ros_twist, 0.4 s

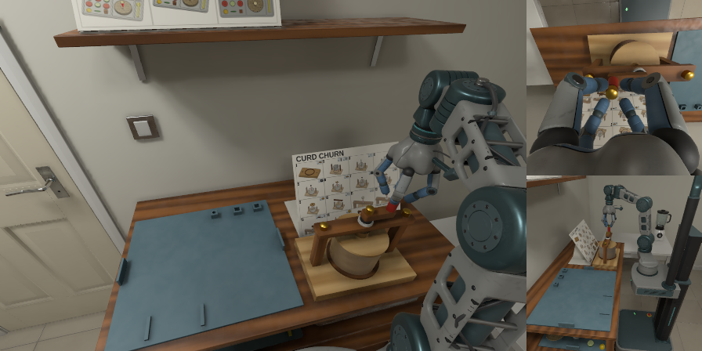R 381 -295 299, 0 0 -100, 75 66 0, 34, tips 0 -27 157, 26 0 157, 0 27 158, -26 0 157. Base. Head -13 38. Camera 24 143 706, 77 -18 -62, -23 -97 0

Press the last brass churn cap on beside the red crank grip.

twist: {linear: {x: -0.016, y: 0.000, z: 0.083}, angular: {x: 0.00, y: 0.00, z: 0.00}}
gripper: {position: 0.115}
thumb: {thumb_x: 0.000, thumb_y: -0.108, thumb_z: 0.001}
index: {index_x: 0.109, index_y: 0.000, index_z: 0.001}
middle: {middle_x: 0.000, middle_y: 0.106, middle_z: 0.001}
ring: {ring_x: -0.107, ring_y: 0.000, ring_z: 0.001}
cmd_vel: {linear: {x: 0.000, y: 0.000}, angular: {z: 0.000}}
head: {pan: 0.00, tilt: 0.00}
